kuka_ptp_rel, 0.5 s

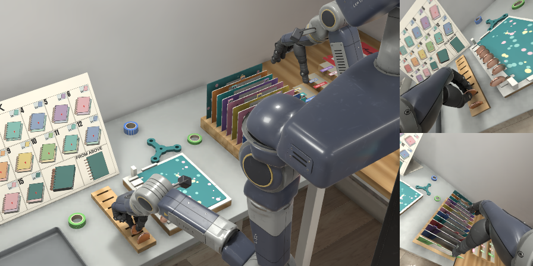R joints 13 37 -10 115 9 -115 3, 482 -220 1127, 0 0 -100, 100 0 0, 96, tips 15 -12 123, 21 106 124, 4 106 125, -13 107 122, -28 104 102. L joints 12 0 5 94 12 -59 -20, 463 277 848, 0 0 -100, -100 1 0, 0, tips 15 -39 124, 24 -55 125, 6 -54 125, -10 -40 64, -21 -40 58. Torso joints 692. Base. Camera -526 851 2049, 62 -48 -62, -59 -81 3

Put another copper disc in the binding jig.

R: PTP_REL {A1 -0.02, A2 0.03, A3 -0.01, A4 -0.14, A5 -0.01, A6 0.08, A7 0.00}
L: PTP_REL {A1 -4.04, A2 11.50, A3 -3.11, A4 -5.55, A5 -5.67, A6 -4.76, A7 9.04}
L: GRIP(0.0)
L: SET_index({index_x -0.2, index_y 1.1, index_z 0.6})
L: SET_ring({ring_x 0.1, ring_y 0.0, ring_z -4.2})
L: SET_little({little_x -0.4, little_y -0.2, little_z -3.6})
